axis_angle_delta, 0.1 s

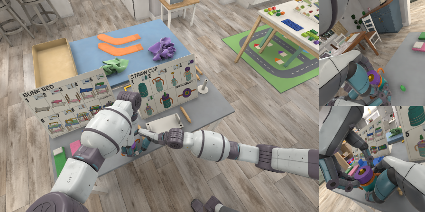R 599 72 49, 15 85 -50, 98 -17 -1, 52, tips 22 19 153, 29 91 155, 7 92 155. L 598 75 115, 0 0 -100, 72 -70 -1, 49, tips 22 -22 153, 30 -92 154, 6 -92 155. Camera 312 146 896, 38 -37 -85, -69 -73 1

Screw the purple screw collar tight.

right position: 0.0 0.1 0.0; gripper: 3.8; thumb: 0.1 2.7 -0.5; index: 0.0 -1.6 -0.3; middle: 0.0 -1.0 -0.2
left position: 0.0 -0.1 0.0; rotation: -0.06 -0.21 0.98 1.1; gripper: 3.5; thumb: 0.0 -0.3 -0.1; index: 0.0 0.2 0.0; middle: 0.0 0.1 -0.1
